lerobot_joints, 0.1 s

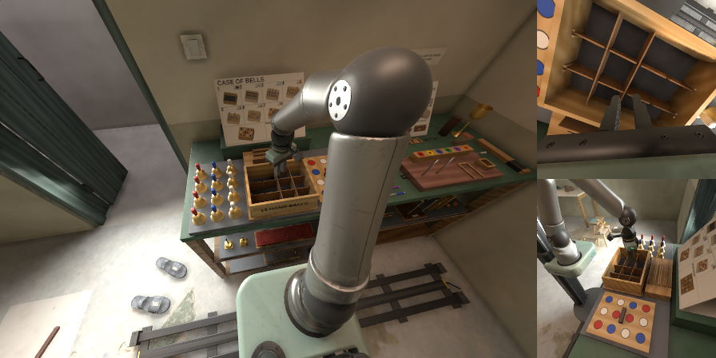R joints 13 17 15 116 -6 48 -25, 475 2 162, 0 0 -100, -50 86 0, 18. Torso joints 517. Camera 7 136 703, 62 -12 -77, -18 -98 0
{"j1.pos": 12.5, "j2.pos": 17.0, "j3.pos": 14.7, "j4.pos": 116.0, "j5.pos": -5.9, "j6.pos": 47.5, "j7.pos": -24.6, "grip.pos": 16, "t1.pos": 516.7}

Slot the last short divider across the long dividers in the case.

{"j1.pos": 16.3, "j2.pos": 18.0, "j3.pos": 19.0, "j4.pos": 113.4, "j5.pos": -7.6, "j6.pos": 49.7, "j7.pos": -32.2, "grip.pos": 16, "t1.pos": 517.0}
